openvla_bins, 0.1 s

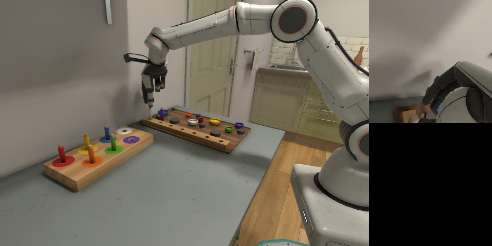R -158 -100 932, -4 91 42, -30 -41 86, 26, tips 21 43 177, 34 90 178, 9 90 178, -14 57 93, -30 55 84. Base. Camera 1248, 3 -92 -39

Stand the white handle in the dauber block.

128 134 131 128 128 128 48 128 128 128 128 128 128 128 128 128 128 128 128 128 128 128 128 128 128
